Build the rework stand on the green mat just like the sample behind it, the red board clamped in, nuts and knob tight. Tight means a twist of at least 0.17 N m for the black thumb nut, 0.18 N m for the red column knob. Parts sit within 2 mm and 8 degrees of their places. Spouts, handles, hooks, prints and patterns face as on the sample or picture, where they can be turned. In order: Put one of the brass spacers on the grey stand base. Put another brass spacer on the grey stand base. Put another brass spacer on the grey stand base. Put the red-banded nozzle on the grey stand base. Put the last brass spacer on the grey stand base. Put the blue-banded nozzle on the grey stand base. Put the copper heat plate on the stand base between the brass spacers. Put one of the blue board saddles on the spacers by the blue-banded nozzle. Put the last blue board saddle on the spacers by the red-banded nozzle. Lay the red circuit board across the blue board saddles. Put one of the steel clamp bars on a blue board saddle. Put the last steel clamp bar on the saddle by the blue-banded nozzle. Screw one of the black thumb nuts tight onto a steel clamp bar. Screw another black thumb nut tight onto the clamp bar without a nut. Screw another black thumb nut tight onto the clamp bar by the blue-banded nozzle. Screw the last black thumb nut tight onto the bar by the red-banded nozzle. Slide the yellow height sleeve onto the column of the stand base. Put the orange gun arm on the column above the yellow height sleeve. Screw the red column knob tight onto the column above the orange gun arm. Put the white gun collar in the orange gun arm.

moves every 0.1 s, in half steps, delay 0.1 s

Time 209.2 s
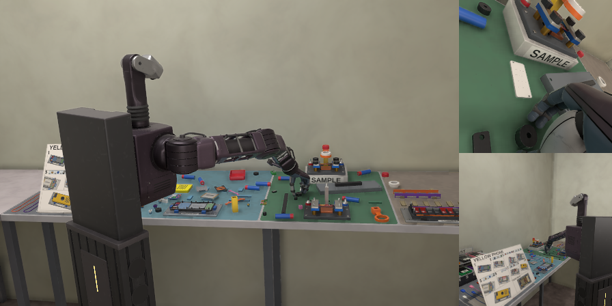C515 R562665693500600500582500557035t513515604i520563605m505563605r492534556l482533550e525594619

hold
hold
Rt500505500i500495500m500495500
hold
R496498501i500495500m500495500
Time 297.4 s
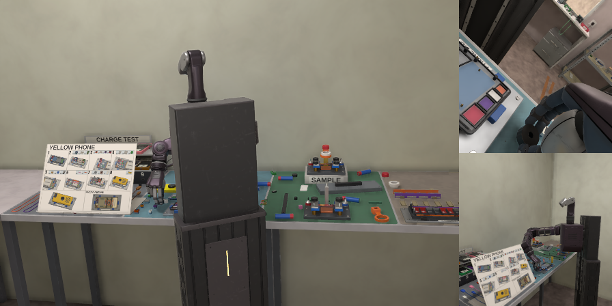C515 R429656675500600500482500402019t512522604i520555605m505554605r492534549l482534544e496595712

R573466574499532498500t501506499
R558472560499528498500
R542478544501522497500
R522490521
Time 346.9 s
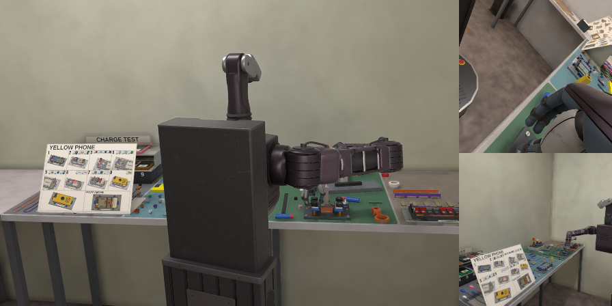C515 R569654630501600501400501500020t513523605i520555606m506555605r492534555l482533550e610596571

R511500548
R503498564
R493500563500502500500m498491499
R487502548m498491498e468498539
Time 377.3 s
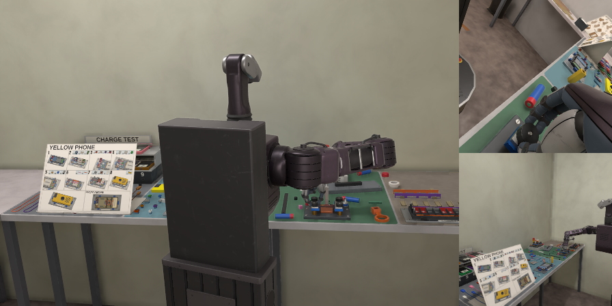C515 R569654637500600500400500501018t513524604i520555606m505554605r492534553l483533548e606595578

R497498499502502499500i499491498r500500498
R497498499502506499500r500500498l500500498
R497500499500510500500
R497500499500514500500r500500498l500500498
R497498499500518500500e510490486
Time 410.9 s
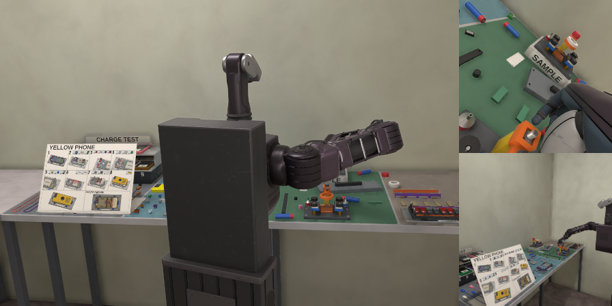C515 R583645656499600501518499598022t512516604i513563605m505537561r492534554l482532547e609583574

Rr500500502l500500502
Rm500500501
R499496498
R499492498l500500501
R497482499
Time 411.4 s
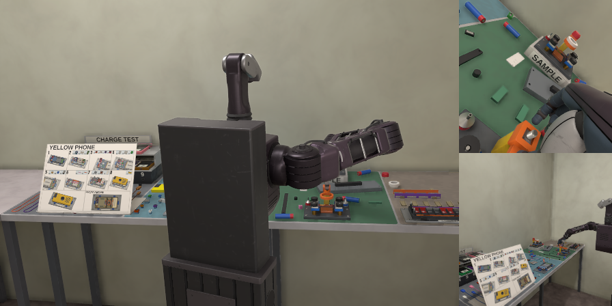C515 R584645656499600501518499598022t512515604i513563605m505537562r492534556l482532549e609582574

R497468499
R497468499e501480494
R497482499e499484498
hold
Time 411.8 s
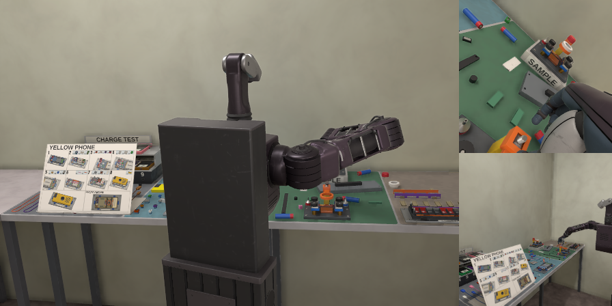C515 R583640656499600501518499598022t512515604i513564605m505537562r492534556l482532550e609579574

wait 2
Rt500499500i500501500m500500501
Rt500494501i501508501m500500508
Rt500485501i502513501m499510528
Rt500478500i504521500m499535540
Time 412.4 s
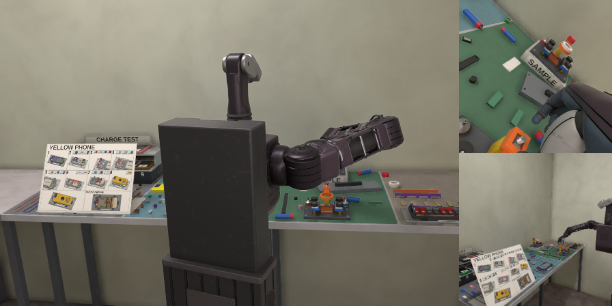C515 R583640656499600501518499598028t512512605i513568606m505536568r492534556l482532550e608579574

Rt500480498i505516499m500546533
Ri505511498m501541514
Rm501523502
Rm501510499
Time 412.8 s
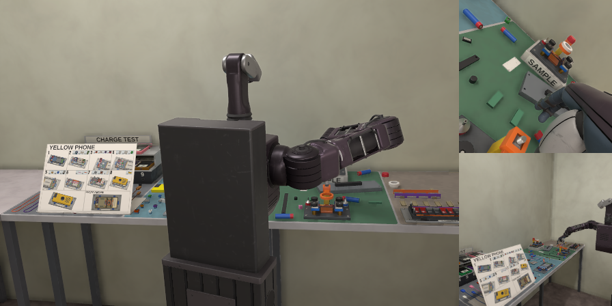C515 R583640656499600501518499598080t512490603i519588605m505583606r492534556l482532550e608579574

hold
R514494493500502500500t500511501i500488501m500489499
R543488485500508500500
R575482478500512500500t500514501i500488500m500488500
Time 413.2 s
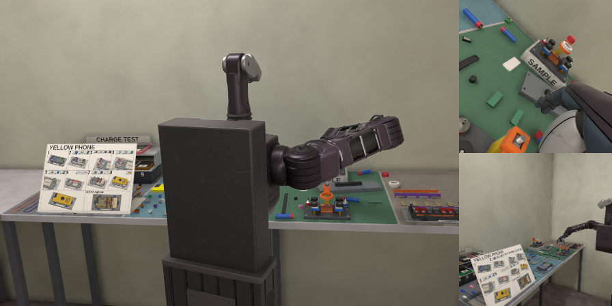C515 R586639655499600501519499598074t512495604i519582606m505583605r492534556l482532550e610579571

R596476470500516500500t500512500i501490499m500488500
R605474466500516500500t500505500i501499500m500495500e524490447
R605474466499516498500t501506500i500497500m500496500r500500499e520492452
R593476472501516497500t500504500i500495500m500496500r499500500e514492461
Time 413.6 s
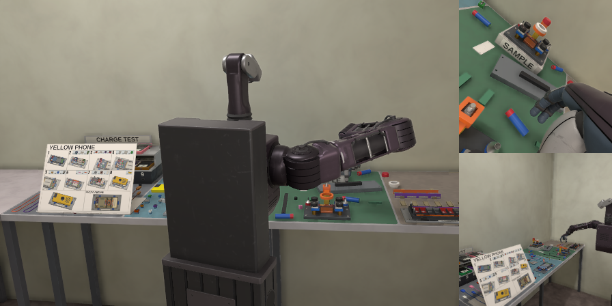C515 R607635649499600501530499595052t512507605i520573605m505571605r492534556l482532550e615578561

R575482478499512498500t500504500i500495500
R547488484500508500500t500501500i500499500m500499500
R520494494t500506500i500498500m500497500r500500499l500501499
Rt500499500i500499500m501500500r501500500l500501500
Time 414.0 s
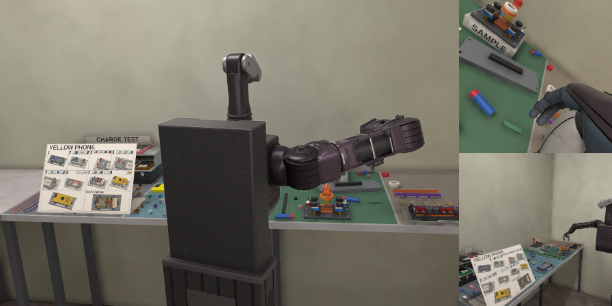C515 R621631645499600501537499593045t513511605i520568605m505568605r491534556l482532550e617577557

Rt500504500i500497500m500497500
Rt500499500i500499500m500500501
Rm499500500 B502498502
Rm500501500r499500500 B506492508
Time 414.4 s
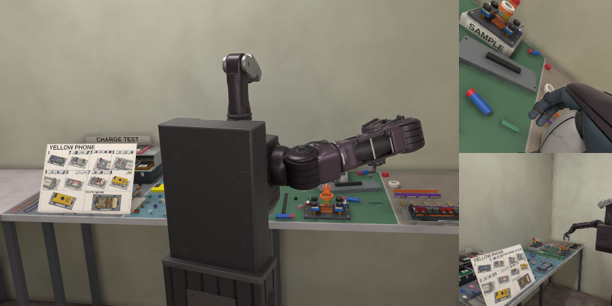C515 R621631646499600501537499593040t513513605i520566605m505566606r492534555l482533550e617577557

B513484517
B520475527
B526468535
B531461542
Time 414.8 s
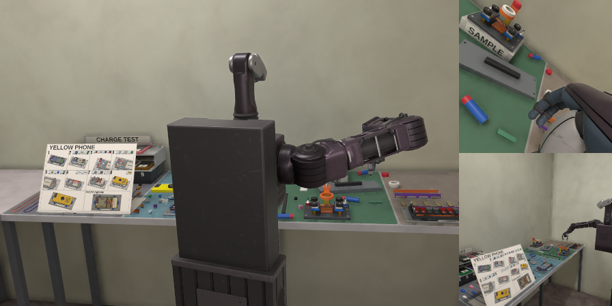C515 R623631655500600501532499595041t513512605i520566605m505567605r491534555l482533550e627577568

B536456548
B541452553
R498500501 B543450556
B544449557
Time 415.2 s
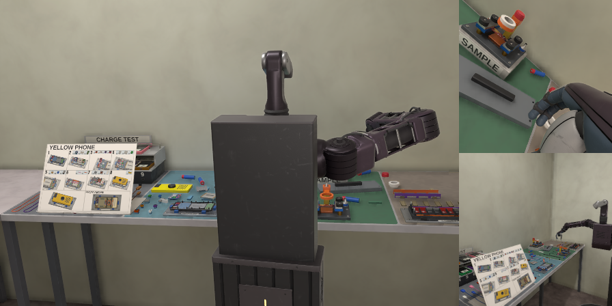C515 R629631678499600501518499598041t513512605i520566605m505567605r491534555l482533550e645577595

B545448559
B543450556
B540452553
B537456549
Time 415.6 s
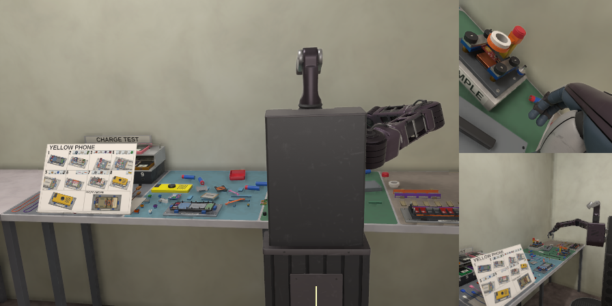C515 R629632707499600501501499600041t513512605i520566605m505567605r491534555l482533550e659577627

B532461543
B526468535
B521474528
B514483519
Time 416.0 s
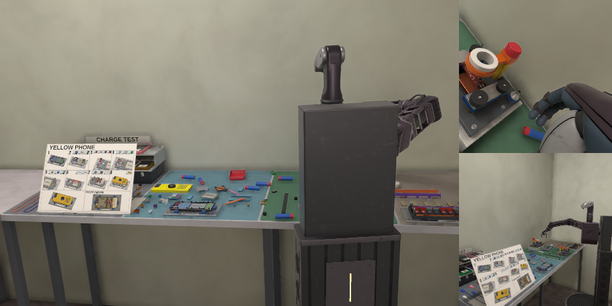C515 R627632727499600500489499599042t513512605i520566605m505567605r491534555l482533550e666577649

B507491510
hold
hold
hold
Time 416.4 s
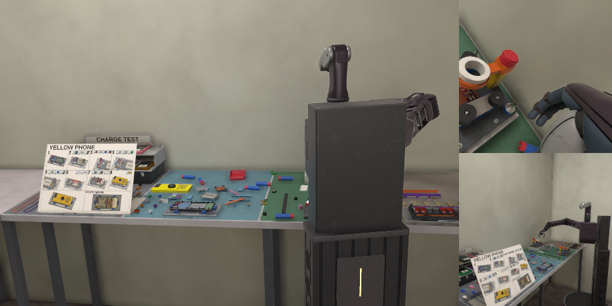C515 R626631731499600501486499599042t513512605i520566605m505567605r491534555l482533550e667577652

hold
hold
hold
hold
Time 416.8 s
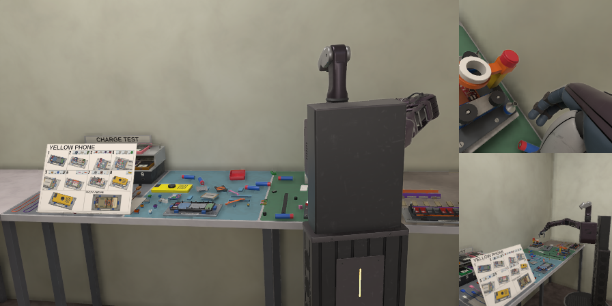C515 R626632731499600500486499599042t513512605i520566605m505567605r491534555l482533550e667577652

R524514503500504500500
R553530510500508500500
R576544515500514500500
R590552518500516500500
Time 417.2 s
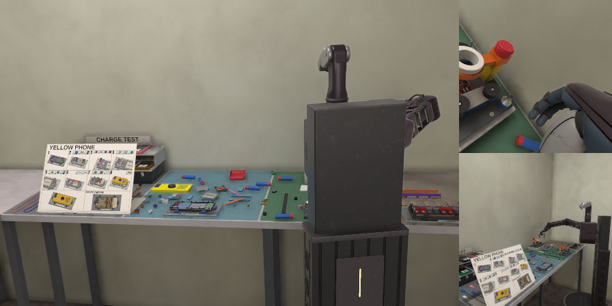C515 R633636733499600500490500599042t513512605i520566605m505567605r491534555l482533550e669581651

R596556519501514497500
R596556519501514497500e501532502
R590554518502514499500e495530506
R582554516502512499500
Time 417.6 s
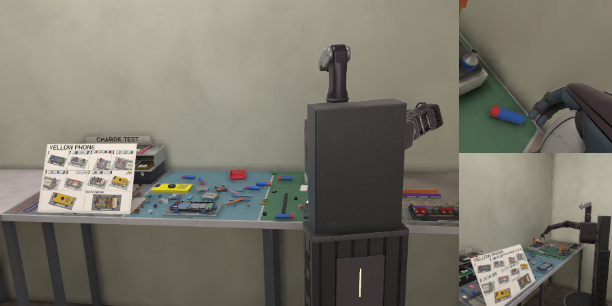C515 R654648738499600500501500600042t513512605i520566605m505567605r491534555l482533550e669588651

R556550510501508497500
R528546505499506498500
R507528500
hold
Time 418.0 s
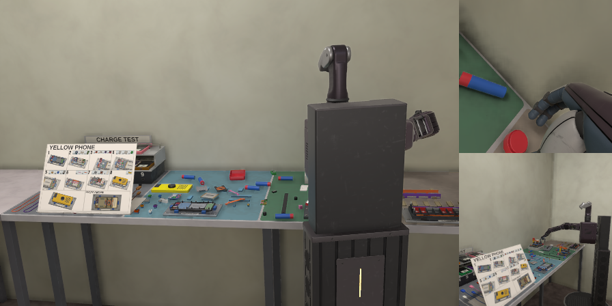C515 R664659740500600499507501600042t513512605i520566605m505567605r491534555l482533550e666594653

hold
hold
R499504498
R499510498
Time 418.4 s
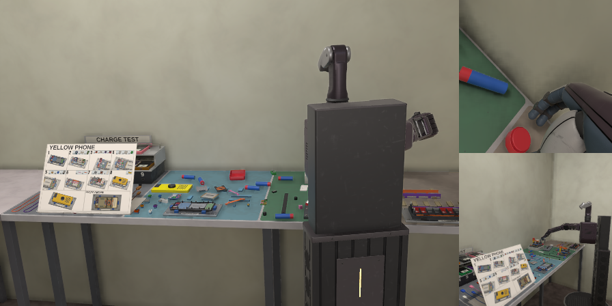C515 R664659740500600500507500600042t513512605i520566605m505567605r491534555l482533550e666594653

R499520498
R499526498
R499520498
R497512499
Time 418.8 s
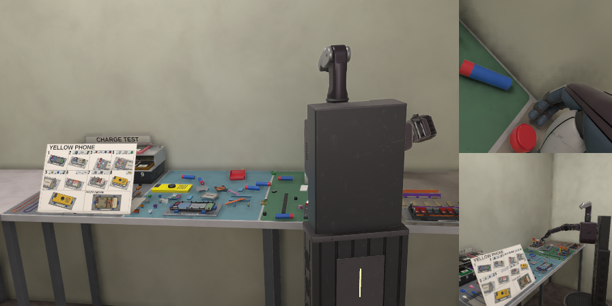C515 R664664740500600500507500600042t513512605i520566605m505567605r491534555l482533550e665597654

hold
R498500497
hold
hold
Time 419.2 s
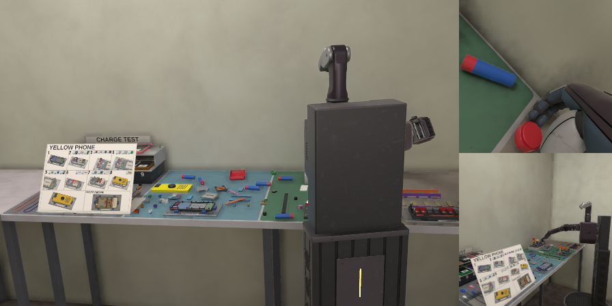C515 R664665740500600500507500600042t513512605i520566605m505567605r491534555l482533550e665598654

Rt500505500i500495500m500495500
hold
Rt500505500i500495500m500495500
Rt500505500i500495500m500495500
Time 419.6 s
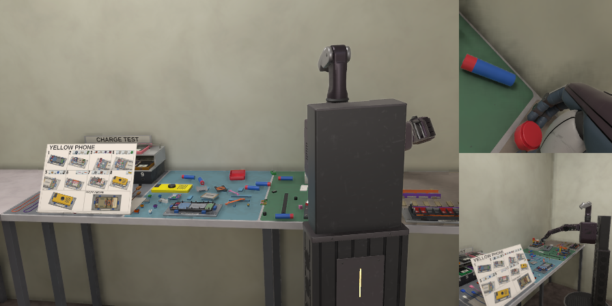C515 R664665740500600500507500600032t513517605i520561605m505562605r491534555l482533550e665598654

Rt500503500i500498500m500498500
Rt501509498i499496499m500495498r500500499l501500499
Rt500502499i500498499m500498499r501500500l500499500
Rt500506498i500496499m500497499r500500499l500500499
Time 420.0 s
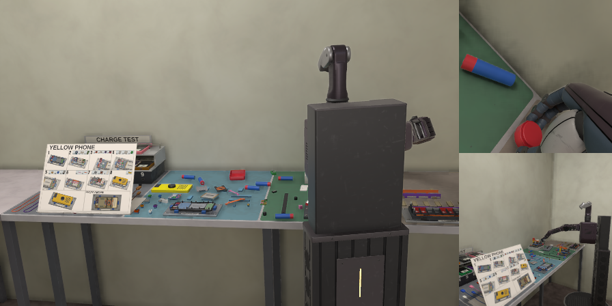C515 R664665740500600500507500600026t513520604i520559605m505558605r492534555l482533550e665598654

Rt500510498i499494499m500495499r500500497l500500498
Rt501515497i499492499m500494499
Rl501501498
R497494495t501512497r500500498l501501498
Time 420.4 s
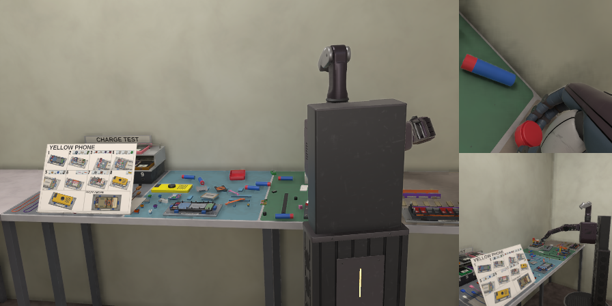C515 R664665740500600500507500600024t512521604i520558605m505557605r492533552l482533547e665598654

R489474488502494499500t501508498i499495499m500496499r500500498
R478454479502486499500t501505499i499496499m500497499r500500498l500500498
R452452455500478500500t501504499i500497499m500498499r500501498l500500498
R425464433500470500500t501503499i500498499m500499499e547464455
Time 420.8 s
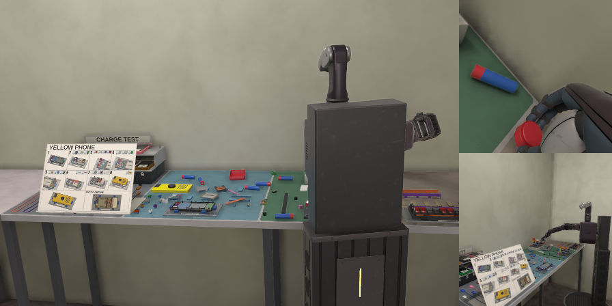C515 R659658735501600500497500600025t513520604i520558605m505557605r492534550l482534545e671592649

R411472420501464502500t500502500i500498500r500501500l500500501e544468455
R405476419499462503500t500504500m500499500r500501501
R402474422498462501500t501508498i499496499m500497499
R398474427498462501500t501508498r500501499l500500499
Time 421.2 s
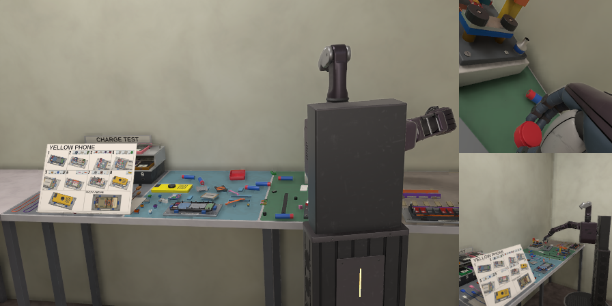C515 R640653719500600501472499596025t513520605i520558605m506558605r492535550l482534546e678587641

R395472436498458501500t501506499m500497500
R391472444498454501500e491486511
R387470459498452501500t500508499i500495499m500496499e478482528
R383470471498448501500t500507499m500497499e465482541
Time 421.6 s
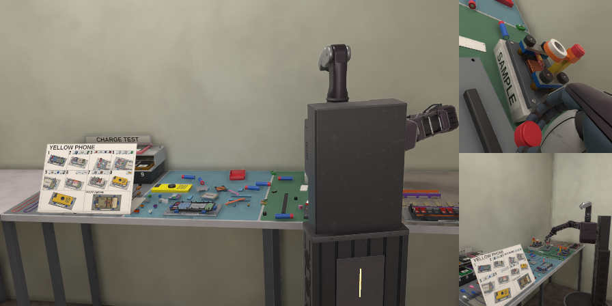C515 R619647707500600501443499582025t513520605i520558605m506557605r492536549l482534545e677584643

R384478483500448500500t500506499i500496500m500498499e453490552
R390492488500450500500t500504499i499497500r500499501l501500501e450496551
R419516492499460503500i499498500m500499500
R453532496499472503500t501503500r500499502l500500502
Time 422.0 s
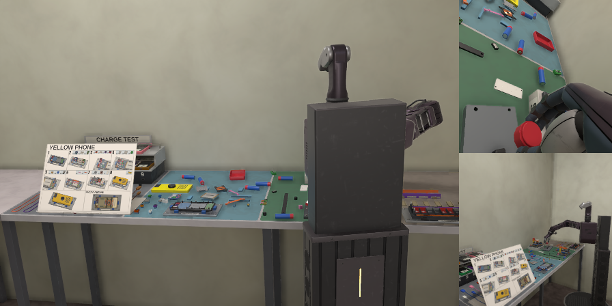C515 R597646705500600500418499557025t512520605i520558606m506557605r492535550l482534545e667584653

R482526498501484502500t501503500r500500502
Rt501502500m500499500r500500502l500499502
R498500497500500500500i500498500r500500502
Rl501499502
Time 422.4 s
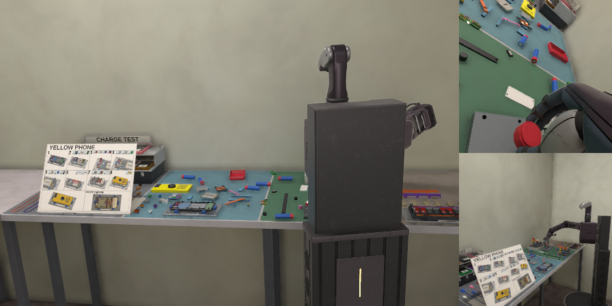C515 R595649705499600500414499552026t513519605i520558606m506557606r492534552l482533547e665586654

R499498498t500502499r500500502
Ri500499499 B499500500
B492498500
B478496500
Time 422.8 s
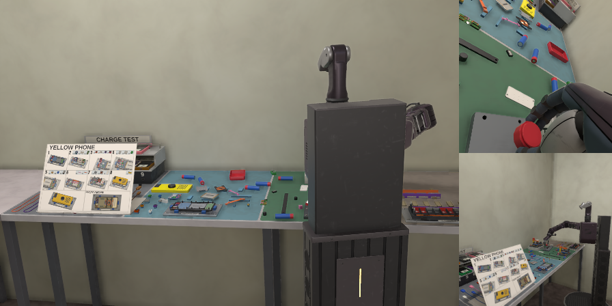C515 R595649704499600500414499552026t513519604i520558605m506557606r492534554l483533549e666586653

Rt500504500i500498500 B463492500
Rt500507499i500497500m500498499r500500499l500500499 B452490500
Ri499496500r500500498 B445488500
Rt500505499l500500498 B444489500
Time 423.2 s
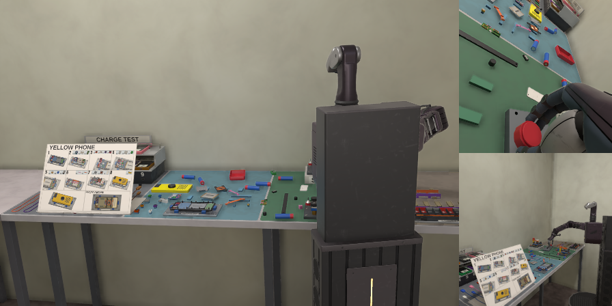C515 R601649685499600500414499552025t513520604i520558606m506557605r492534553l482533548e672586634

Rt500504499i499497499r500500498l500501499 B450490500
Rt500503499i500498499m500499499 B459492500
Rt500503500r499500500 B472494500
Rt500502500r500500501 B488497500
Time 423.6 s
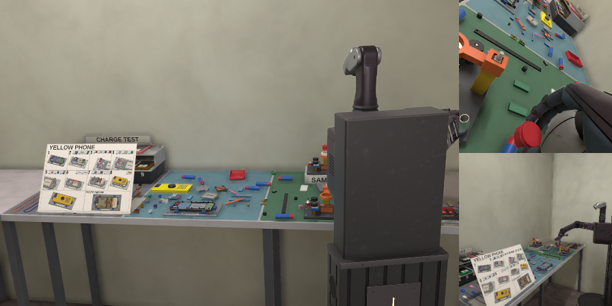C515 R606648666499600501415498552026t512519604i520558605m506557605r492534551l482534547e677586617

Rt501506500i500497500m500498500r500500501
Rt501505499
Rm500499500
Rt501503499i499498499
